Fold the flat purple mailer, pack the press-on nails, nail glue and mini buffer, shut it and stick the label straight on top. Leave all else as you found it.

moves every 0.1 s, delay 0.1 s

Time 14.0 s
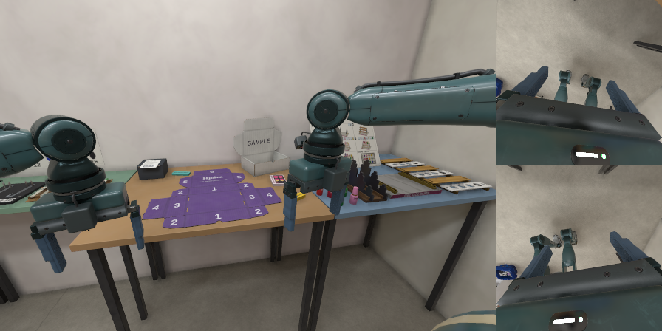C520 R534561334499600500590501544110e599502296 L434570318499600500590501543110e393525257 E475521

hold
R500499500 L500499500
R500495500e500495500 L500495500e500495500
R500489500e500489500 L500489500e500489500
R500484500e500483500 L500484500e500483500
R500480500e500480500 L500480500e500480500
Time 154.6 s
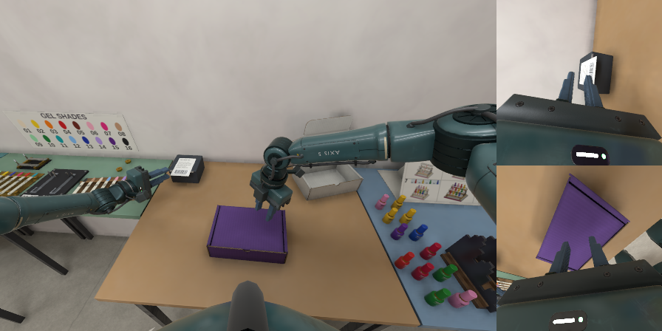C540 R512621338488599494569505427036e581537309 L424622385555521581488598483020e389559285 E500540

R497490516506463501500e495498501
R496490515506464501500e493500502
R496491515506466501500e495500501
R497492513505470501500
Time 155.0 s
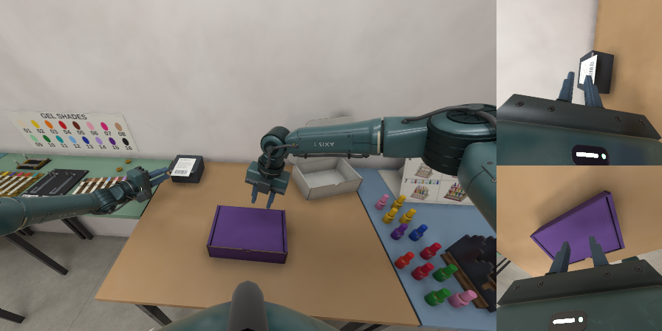C540 R511617345487599496595511472036e579537310 L424622386555521581488598483020e390560286 E500540

R498495508503481501500
hold
hold
hold
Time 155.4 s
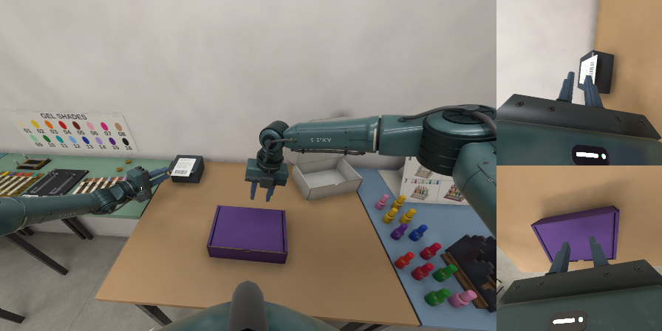C540 R510615347487599497599513495036e577538310 L424622386555521581488598483020e390560286 E500540

hold
L503515506503500498500
L505529512506501496500
L509532514506501495500
L510522515505500496500
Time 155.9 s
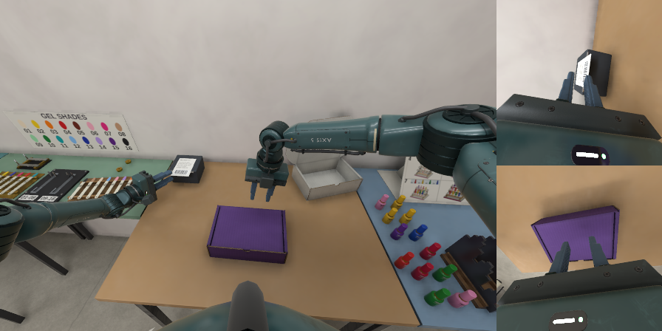C540 R510615347487599497599513495036e577538310 L426630389556515581492599488020e397568289 E500540

L511513515
L510506514
L507501510500500500480e540523502
L504499505e525514500
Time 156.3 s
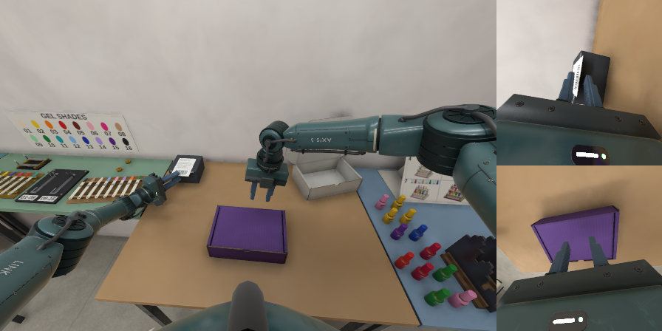C540 R510615347487599497599513494036e577538310 L430634395557511582494599491020e416582293 E500540

Le509505500
hold
hold
hold
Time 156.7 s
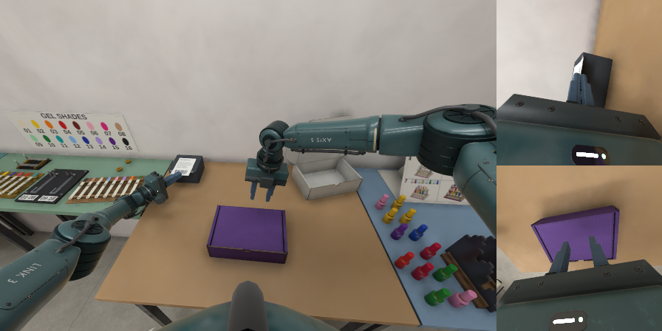C540 R510615347487599497599513494036e577538310 L431633396557510582495599491000e423586293 E500540

hold
hold
L498501502498499503500e477483503
L499498501496500504500
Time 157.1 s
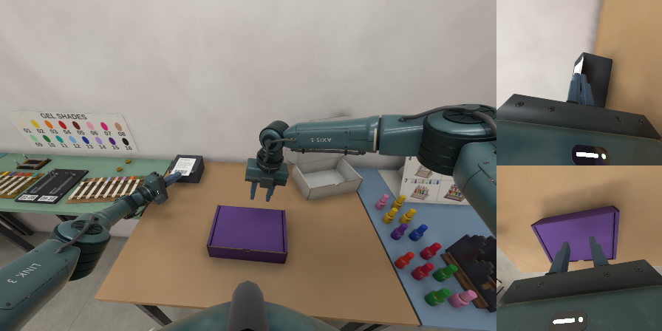C540 R510615347487599497599513494036e577538310 L431633395557510582495600492000e423585293 E500540

L499496500494500505500
L498493500494500506500
L498485499493500507500
L497478498494500507500
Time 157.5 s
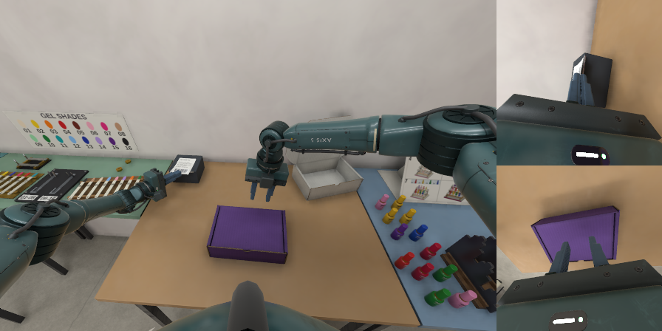C540 R510615347487599497599513494036e577538310 L431632395556517581492598485000e409574294 E500540

L498470498499500502500
L503472493503500499500
L514481482503500498500
L526489471502501499500
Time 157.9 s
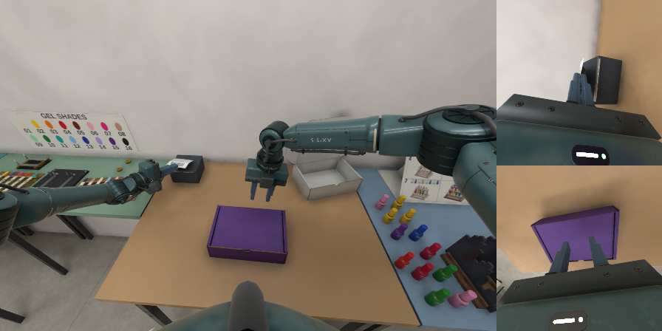C540 R510615347487599497599513494036e577538310 L430622394555522581488598482000e397562292 E500540

L537492460502501499500
L544492455502501498500
L548493453502501498500
L550494454503501499500
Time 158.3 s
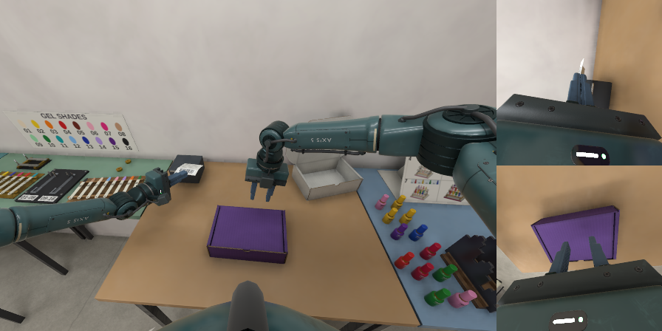C540 R510615347487599497599513494036e577538310 L444617379556519581490598484000e387562281 E500540

L551495454503501499500e496515486
L550496454e501510495
L550496455502501499500e506510501
L550498456502501499500e510514504
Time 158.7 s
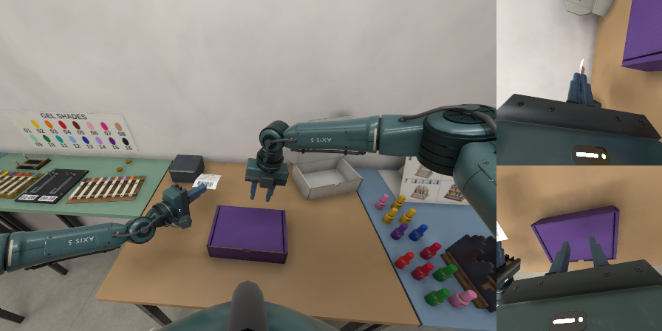C540 R510615347487599497599513494036e577538310 L467615358556515581492599488000e384568274 E500540

L549501455503500499500e515519506
L548505455502500499500e520524506
L547509457502500498500e524528506
L543511461502501498500
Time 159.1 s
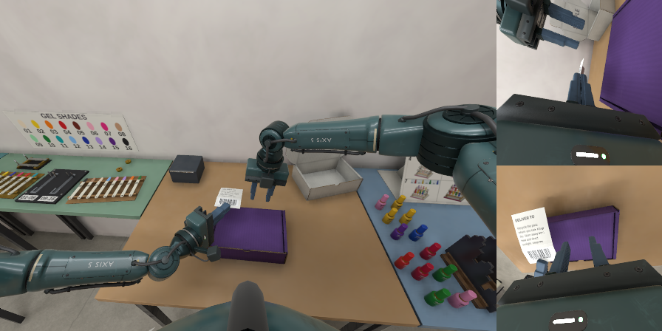C540 R510615347487599497599513494036e577538310 L485615341557512581493599490000e390576276 E500540

L534511468502501499500
L523507479
L511504490
hold
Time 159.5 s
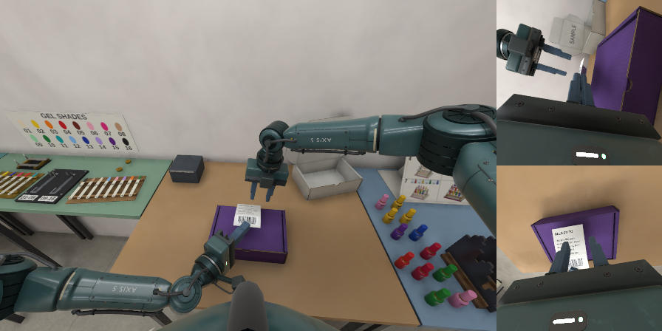C540 R510615347487599497599513494036e577538310 L501619328557509581495600493000e399587277 E500540

hold
L500500500
L500503499500500499500
L500510497500499496500
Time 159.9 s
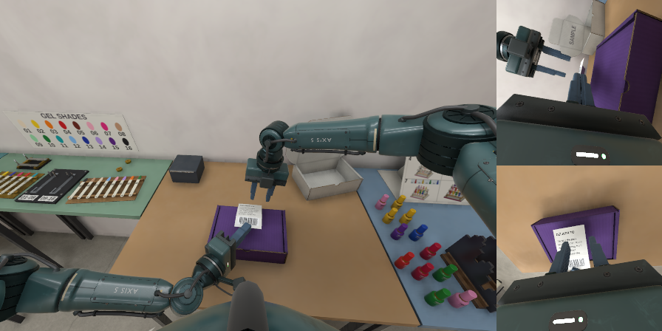C540 R510615347487599497599513494036e577538310 L501620327558509581495600493000e400587277 E500540

R497507500500500499500 L500516496499499494500
R488522501500502495500 L500517496
R482534500500503491500 L499517497
R482534497500502491500 L499515497
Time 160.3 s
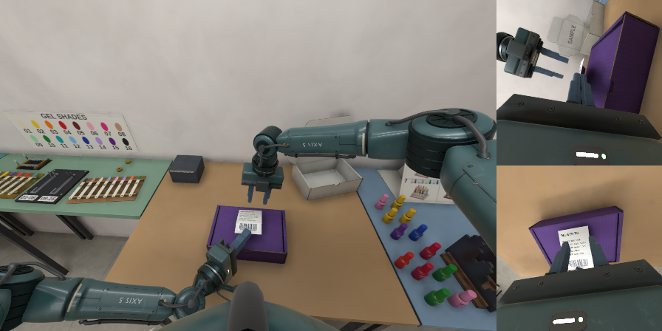C540 R507621348491600497599509493036e573540311 L501626326557506582501600492000e401591275 E500540

R488528495500500493500 L500512496e504503500
R494523496 L501508497
R498519499 L500505499
R500516501
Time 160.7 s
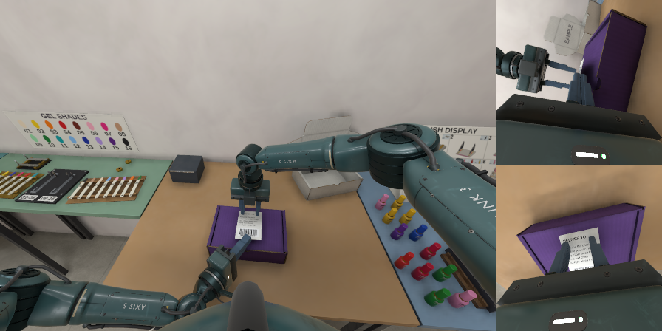C540 R503633346500600497600500492036e562546312 L501630325557506582501600492000e403592274 E500540

R500513500
hold
R500506500500500500500
hold
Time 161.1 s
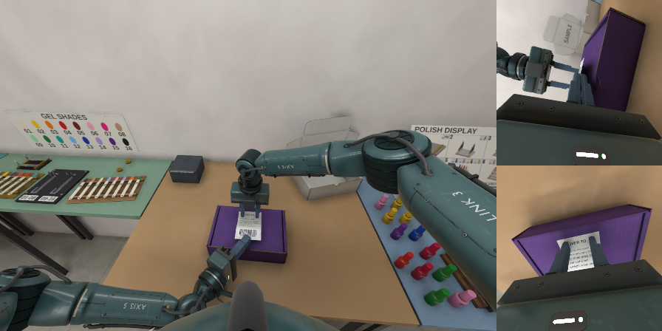C540 R502635346500600497600500492036e560549312 L500631325557506582500600492000e403592275 E500540

hold
L500498499500500499513
L500497498
hold
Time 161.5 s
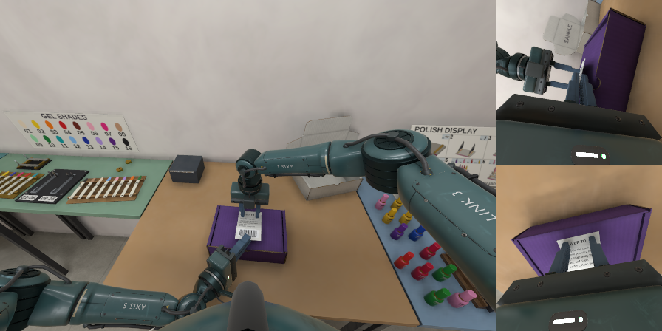C540 R502635346500600497600500492036e560549312 L501630325557506582501600492009e403592275 E500540

L498499499
L492498490
R500503499 L485496480498500501500
R500495496 L480491475495500503500
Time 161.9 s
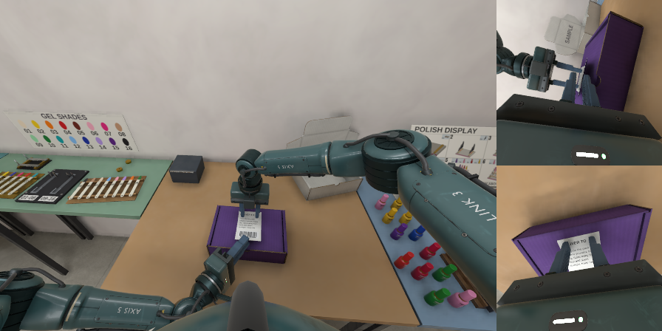C540 R502635346500600497600500492036e560549312 L499630323557506582501600492013e402592273 E500540

R499487491 L477485476494500505527
R498487480 L470481482495501504500e468473488
R498496470 L461479490497501502500e464466485
R499506477 L456480497e464463480
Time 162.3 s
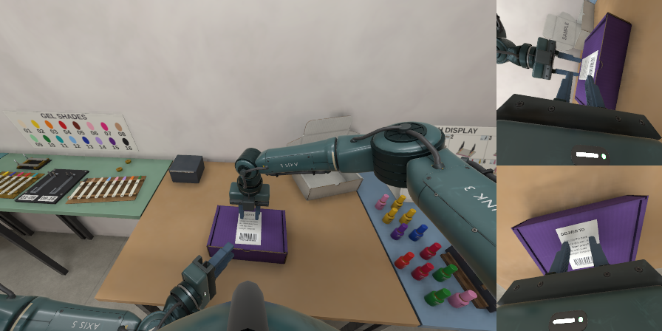C540 R502632340500600497600500492036e563546312 L487623312557516581495599484029e390585267 E500540

R499511491 L456482499e468463477
R500513499 L463485500
R500509500 L472489500
R500495498 L485493501
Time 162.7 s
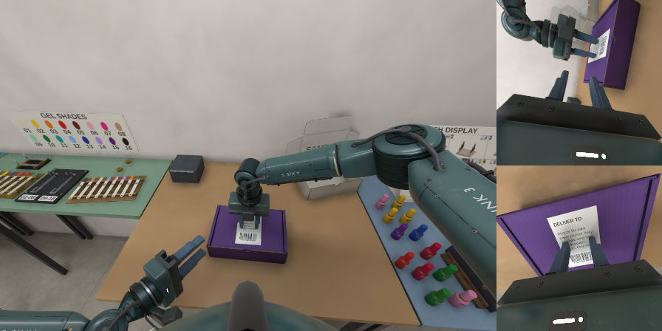C540 R502635336500600497600500492036e564547312 L472616312557516580495598483040e377569258 E500540

R499487492e502488501 L495498501
R498487480e506484500
R498496470
R498506478
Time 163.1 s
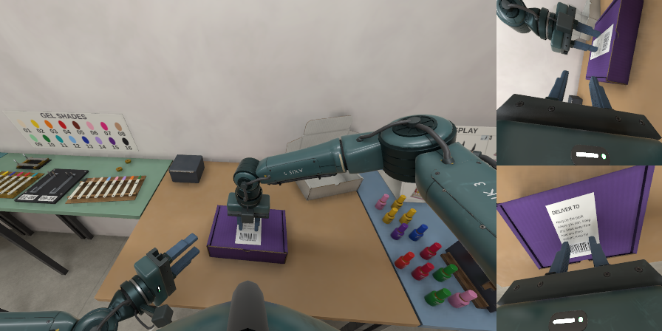C540 R501632332500600497600500492036e565543312 L468614312557516580495599484040e374566256 E500540

R499512491
R499512499
R500510501
R500506500
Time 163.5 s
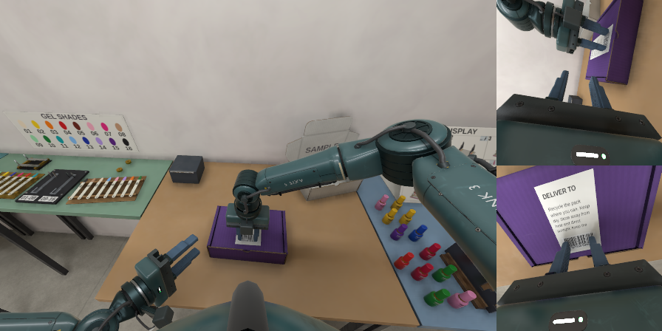C540 R501636326500600497600500492036e565545312 L468615312557516580495599484040e375567256 E500540

hold
hold
hold
hold
R504488502499500502500
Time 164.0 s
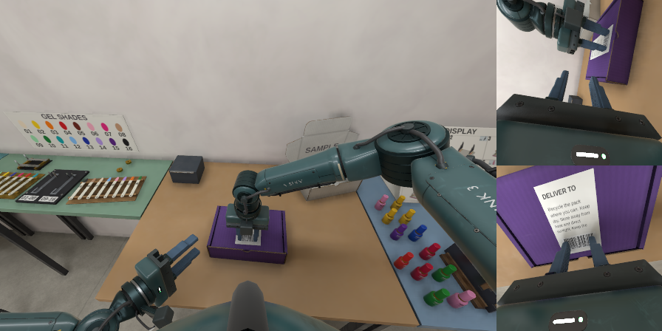C540 R501637327500600497600500492036e565545312 L468615312557516580495599484040e375567256 E500540

R511473502500501503524
R527464499501505502500
R543467493500508500500
R554471491500510499500
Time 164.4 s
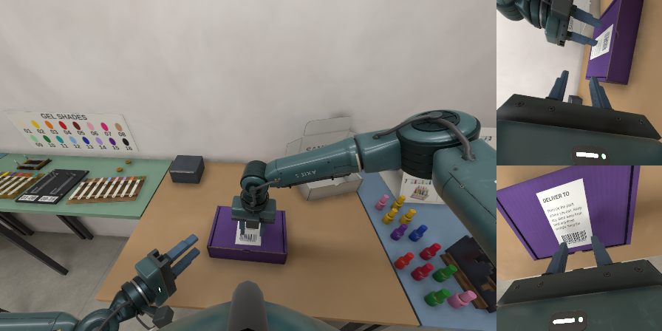C540 R506628327497600498599502489049e573539311 L468615312557516580495599484040e375567256 E500540

R558475489501510499500e553476478
R558478488501510499500e552479473
R554480489500510498500e547483471
R543484491500508498500
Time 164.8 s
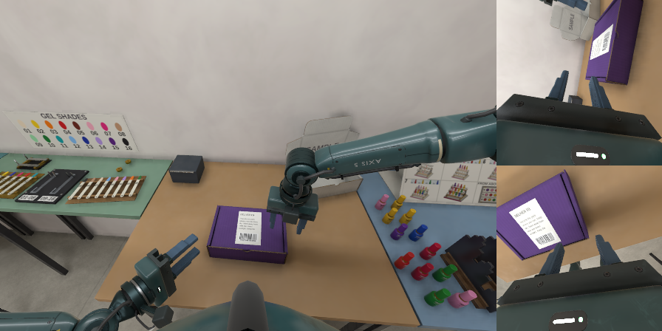C540 R526617323498600500597502477060e595529302 L468615312557516580495599484040e374566256 E500540

R531488494500506499500
R517494497
hold
R500500500500500499500
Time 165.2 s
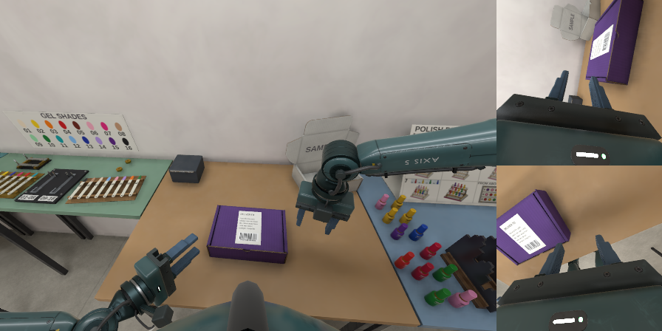C540 R543610320499600500594501467060e607526293 L468614312557516580495599484040e374566256 E500540

hold
hold
hold
hold
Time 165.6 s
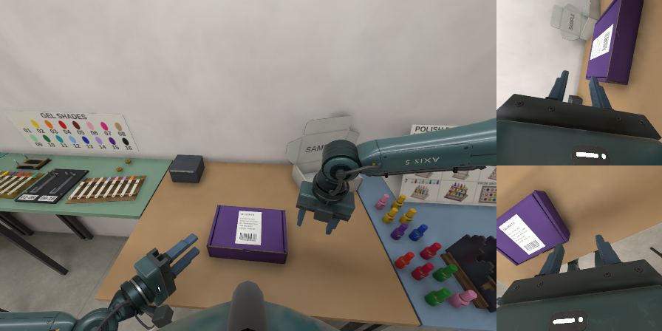C540 R543610320500600500594500467060e607525294 L468614312557516580495599484040e374566256 E500540

hold
hold
hold
hold
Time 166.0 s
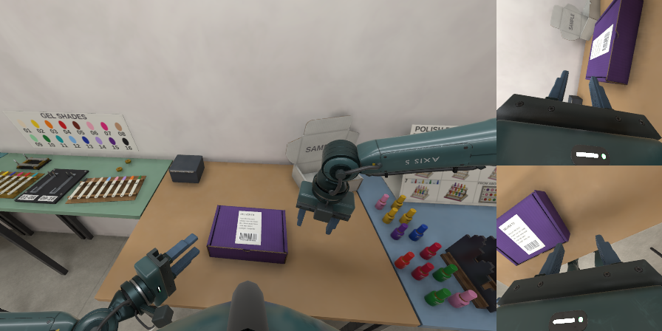C540 R543610320500600500594500467060e607525294 L468614312557516580495599484040e374566256 E500540

hold
hold
hold
hold
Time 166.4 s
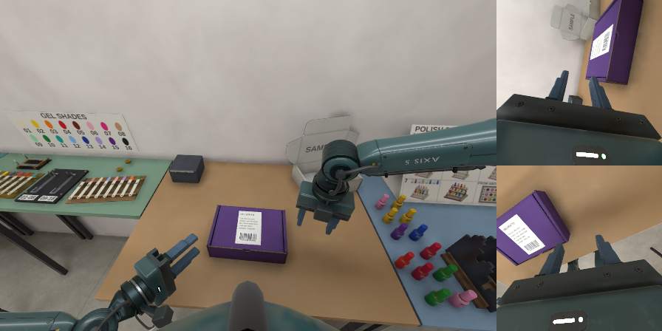C540 R543610320500600500594500467060e607525294 L468614312557516580495599484040e374566256 E500540

done
